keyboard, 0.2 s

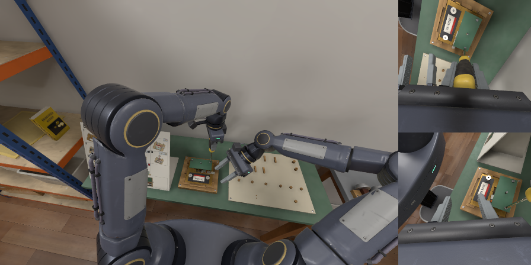R 91 573 285, -68 70 -21, -30 0 95, 52. L 58 515 394, -1 100 -1, -16 1 99, 29. Base. Camera 1589, 0 74 67, 100 0 0

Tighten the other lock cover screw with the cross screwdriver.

L> f1 e12 x29
